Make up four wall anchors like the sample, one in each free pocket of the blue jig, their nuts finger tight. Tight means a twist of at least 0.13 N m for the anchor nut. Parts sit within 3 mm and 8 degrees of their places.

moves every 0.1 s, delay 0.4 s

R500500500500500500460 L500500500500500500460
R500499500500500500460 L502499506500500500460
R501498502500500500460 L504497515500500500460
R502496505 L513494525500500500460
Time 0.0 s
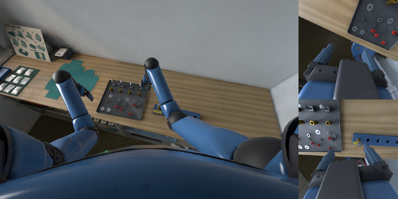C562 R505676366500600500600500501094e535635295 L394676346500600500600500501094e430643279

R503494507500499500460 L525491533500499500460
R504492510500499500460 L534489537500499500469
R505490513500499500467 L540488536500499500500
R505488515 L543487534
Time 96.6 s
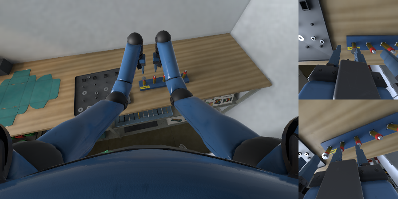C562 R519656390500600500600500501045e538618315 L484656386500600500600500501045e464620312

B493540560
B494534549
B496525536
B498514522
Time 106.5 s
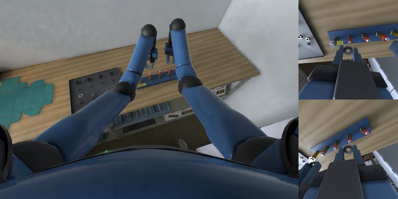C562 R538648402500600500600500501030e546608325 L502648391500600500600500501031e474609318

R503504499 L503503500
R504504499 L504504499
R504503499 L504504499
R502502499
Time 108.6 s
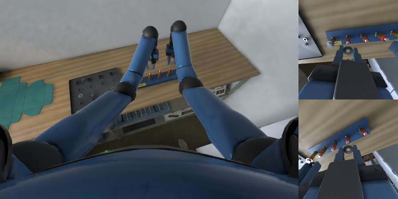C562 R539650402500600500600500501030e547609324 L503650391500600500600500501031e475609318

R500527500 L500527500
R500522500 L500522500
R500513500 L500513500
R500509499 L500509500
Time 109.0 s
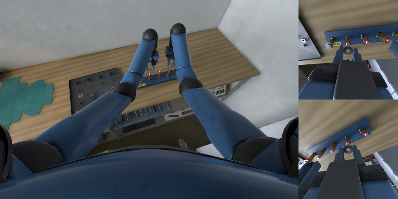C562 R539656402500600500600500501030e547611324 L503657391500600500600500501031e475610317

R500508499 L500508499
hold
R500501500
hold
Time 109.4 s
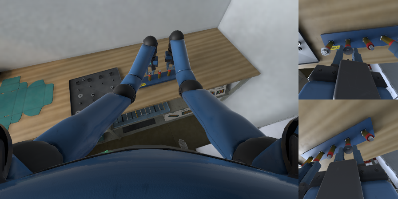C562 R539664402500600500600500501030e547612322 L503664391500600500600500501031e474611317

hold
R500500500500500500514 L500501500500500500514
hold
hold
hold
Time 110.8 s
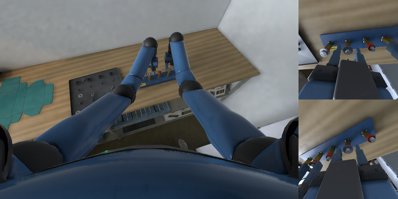C562 R539664402500600500600500501044e547612322 L503664391500600500600500501045e474612317

R492489492500483500500 L500500489500470500500
R491496491499481500500 L500500489500470500500
R492500491499480500500 L500500489499469500500
R492500491500481500500 L501500490500470500500
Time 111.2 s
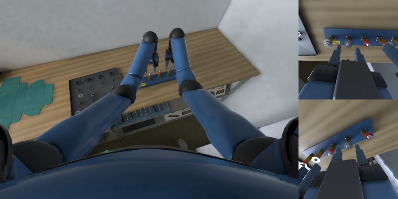C562 R538657401500600501600500509044e546612322 L503656388500600500597500525045e474614315

R493500493500484500500 L501500490500472500500
R495500494500487500500 L500500491500475500500
R496499496500491500500 L500499493500482500500
R497500498500495500500 L500500496500489500500
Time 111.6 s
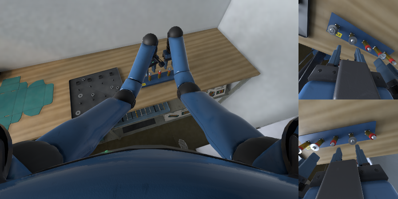C562 R535656397500600500593500537044e545615320 L503655384500600500574500567045e474618312

R499500499 L500500499500495500500
hold
hold
hold
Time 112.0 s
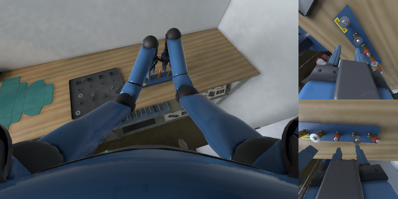C562 R532655395500600500585500553044e544617319 L503656380500600500549500587045e474620310

B500500502
B501501510
B501503521
B502505531
B502506541
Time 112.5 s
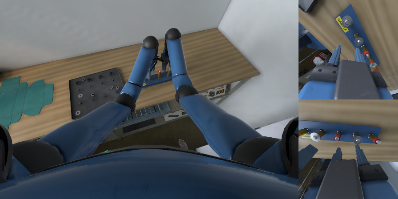C562 R532656395500600500584500554044e544617318 L503656380500600500547500588045e474620309

B503507550
B503509558
B503510565
L499499499 B503510571
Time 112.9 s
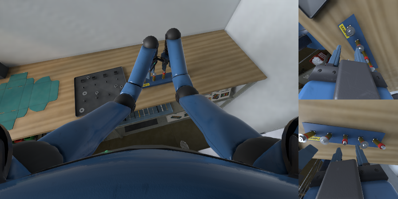C562 R532656395500600500584500554044e541617319 L503656380500600500547500588045e471620309

B504510575
B504511576
B504512577
B504511577
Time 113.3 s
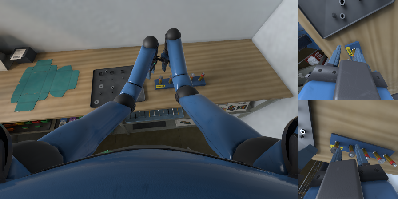C562 R532656395500600500584500554044e540617320 L503656380500600500547500588045e471620309

B503511574
B503510570
B503509564
B503508558
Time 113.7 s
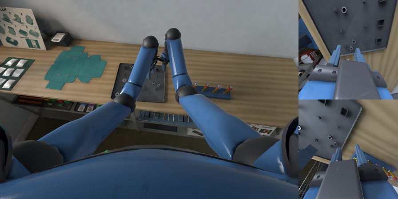C562 R532656395500600500584500554044e541617320 L503656380500600500547500588045e471620309

B503508550
B503506541
B502504530
B501503520
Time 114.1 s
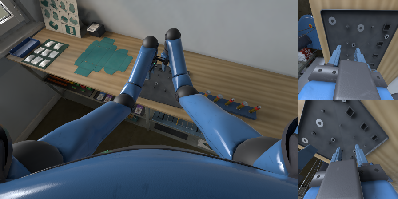C562 R532656395500600500584500554044e542617319 L503656380500600500547500588045e472620309

B500501509
hold
hold
hold
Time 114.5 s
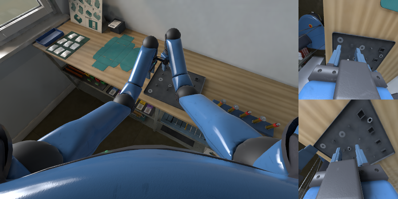C562 R532656395501600500584499554044e545617318 L504656380500600500547500588045e474620309

hold
hold
hold
hold
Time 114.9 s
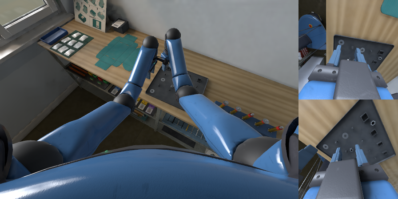C562 R532656395500600500584500554044e544617319 L503656380500600500547500588045e473620310

hold
R502506500 L498506497500500500496
R503514500 L496514493
R503527499 L496526487
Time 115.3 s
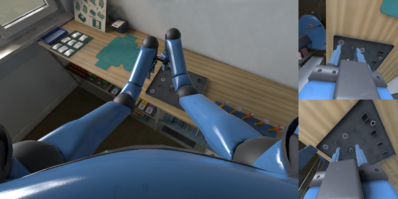C562 R532656395500600500584500554044e544617318 L503656380500600500547500588045e474620309

R501536500 L499536482
R495540500 L505541481
R489538499 L511538482
R488528499 L512528486
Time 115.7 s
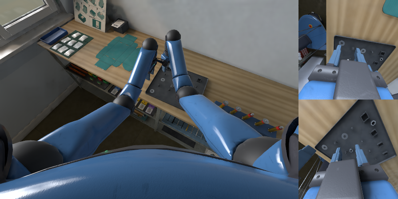C562 R533660395500600500584500554044e545618317 L502660378500600500547500588045e472624306

R490516499 L509517492
R495506500 L505507496
hold
R500499500
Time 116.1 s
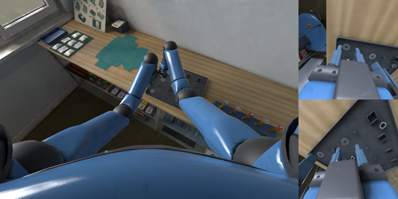C562 R530677395500600500584500553044e543619316 L505677370500600500547500588041e472631298

hold
hold
hold
L499500500
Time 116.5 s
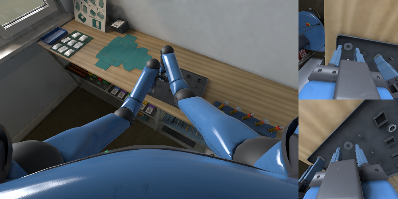C562 R528680395500600500584500554044e543619316 L507680369500600500547500588041e472631297

R499500500
L499500500
hold
R500499500
hold
R500501500 L500500500
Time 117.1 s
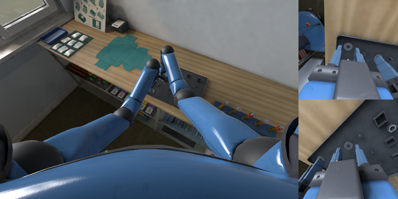C562 R528680395500600500584500554044e542619316 L507680369500600500547500588041e472631297

R501507500 L501506500
R501512500 L501513500
R501515500 L501516500
R500515500 L500515500
R500509500 L500508500
hold
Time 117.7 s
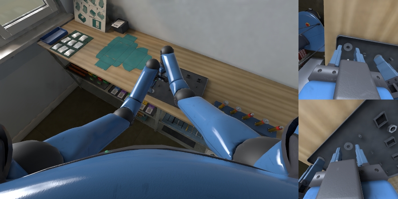C562 R528681395500600500584500554044e543619316 L507681369500600500547500588041e472631297

L500501500
hold
R500500500500500500460 L500501500500500500460
R500500500500500500460
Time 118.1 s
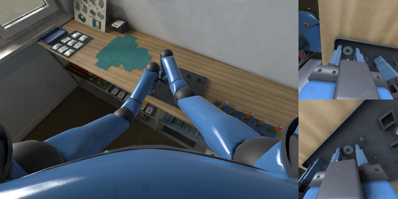C562 R528687395500600500584500554044e543618317 L507687369500600500547500588040e472631297

R500500500500500500460
hold
R500500500500500500463
hold
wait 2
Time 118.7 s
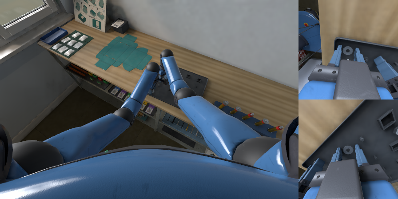C562 R528687395500600500584500554036e543618317 L507687369500600500547500588041e472631297

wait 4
R500501500
hold
hold
R500496500 L500495500
R500488500 L500488500
R502476501 L500475503
R504466501 L501464506500501500500
R511460504 L501459514500502500500
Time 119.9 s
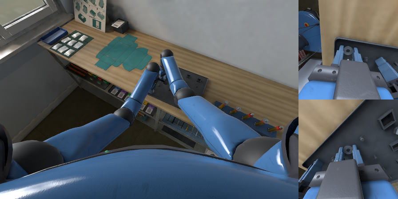C562 R528687395500600500584500554028e543619317 L507687369500600500547500588030e472631297

R517459507 L502460523500503500500
R521460510 L502461528499504500500
R523461510 L502462529500504500500
R521464509 L502464527500503500500
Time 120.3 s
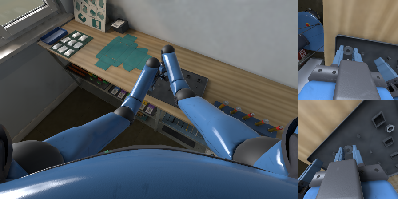C562 R530675395500600501584500554028e544619317 L507674371500600501548499588030e473628301

R518468507 L502468524500503500500
R513476505 L501476517501503500500
R508485503 L500485510
R503493501 L500493505
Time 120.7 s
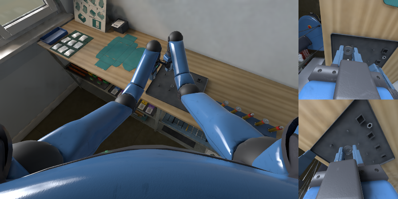C562 R538659399500600500584500554028e547615320 L508659382500600500552500585030e476618310

hold
R500500500
hold
hold
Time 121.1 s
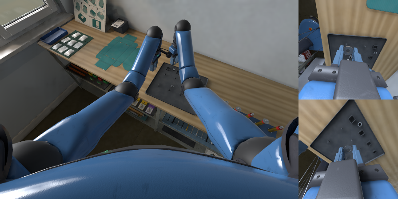C562 R544648402500600500584500554028e550610324 L508648390500600501555500583030e478607318

B500499495
B499496485
B498493474
B498491463
B498488454
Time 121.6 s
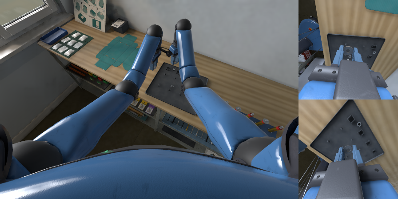C562 R544648402500600500584500554028e550609324 L508648390500600501555499584030e478607318

B497486446
B496484439
B495483432
B494482427
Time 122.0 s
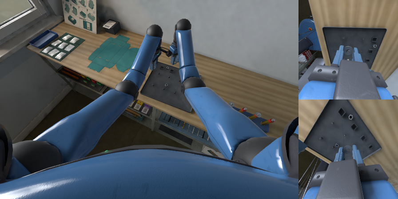C562 R545648402500600500584500554028e550609324 L509648390500600501555499584030e478607318

B494482424
B495481423
B495481423
B495481424
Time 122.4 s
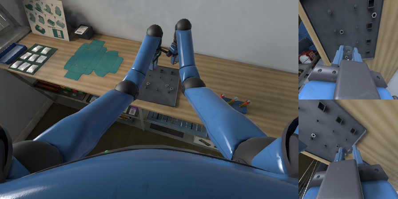C562 R544649401500600500584500554028e554609322 L509648390500600500555500584030e482607318

B495482427
B495483432
B496485439
B497487446
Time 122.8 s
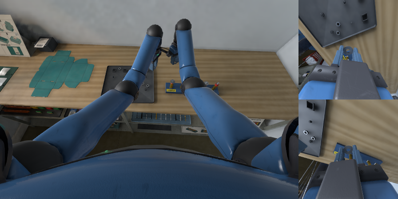C562 R544649402500600500584500554028e553609322 L508648390500600500555500583030e481607318

B497489454
B497491464
B499493474
B500496484
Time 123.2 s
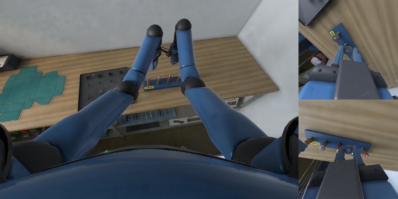C562 R544648402500600500584500554028e552610323 L508648390500600501555500583030e480607319

hold
hold
hold
hold
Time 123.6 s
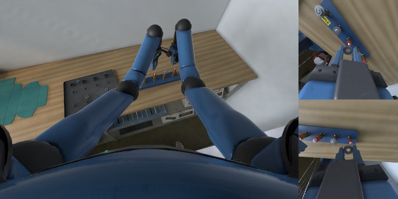C562 R544648402500600500584500554028e550610324 L508648390500600501555500584030e478607318

hold
hold
hold
hold
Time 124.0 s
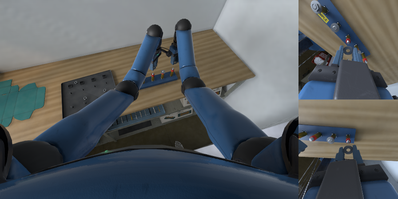C562 R544648402500600500584500554028e550609324 L509648390500600501555499584030e478607318

hold
R500501499 L500502499
R501503499 L500504499
R501504499 L500504499
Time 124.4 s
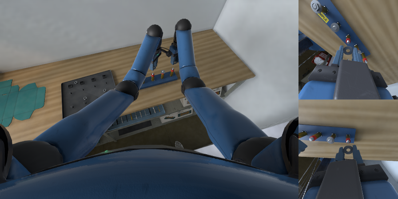C562 R544648402500600500584500554028e549609324 L508648390500600501555500583030e478607318

R500504499 L500504500
R500503499
hold
hold
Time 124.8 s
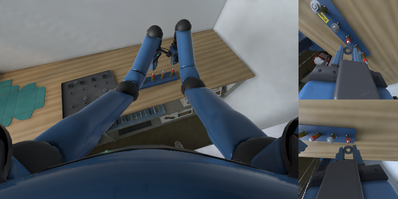C562 R544649402500600500584500554028e550610324 L508650390500600501555500583030e478608318

R500499500
hold
hold
hold
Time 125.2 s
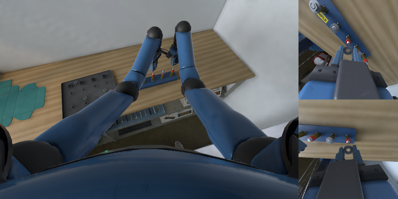C562 R545651401500600500584500554028e550610324 L508650390500600501555500584030e478608318

hold
hold
R500499499
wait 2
R500507499 L500507499
R500516500 L500516500
R500524500 L500524500
R500526500 L500527500
R500522500 L500522500
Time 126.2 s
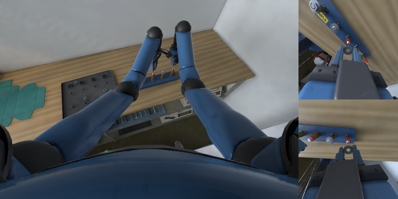C562 R545651401500600500584500554028e550611324 L508652390500600501555500584030e478608318

R500514500 L500513500
R500509499 L500509499
R500507499 L500508499
R500504500
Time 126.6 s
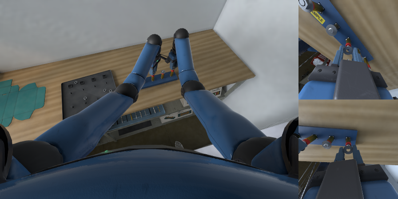C562 R545662401500600500584500554028e550613322 L508662390500600500555500584030e477610316

L500501500
hold
hold
R500500500500500500515 L500501500500500500514
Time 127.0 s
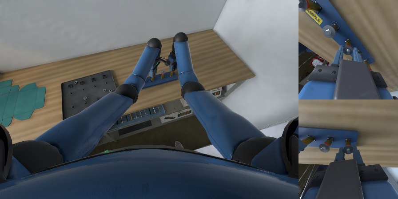C562 R545665401500600500584500554028e550613322 L508665390500600501555500584030e477610317

hold
hold
hold
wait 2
R500498499 L500496500
